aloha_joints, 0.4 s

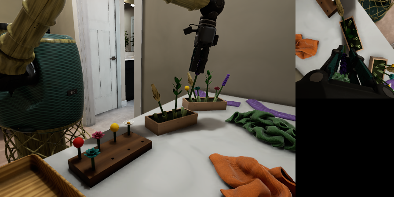R joints 133 -2 46 66 -34 -89 21, 799 101 254, -10 -17 -98, -40 91 -12, 19. Torso joints 476. Camera 945 -607 334, -43 85 -29, 89 46 2
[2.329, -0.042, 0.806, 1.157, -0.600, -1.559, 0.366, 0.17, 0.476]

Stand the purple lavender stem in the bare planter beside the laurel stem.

[2.235, -0.226, 0.761, 0.959, -0.579, -1.717, 0.477, 0.12, 0.477]
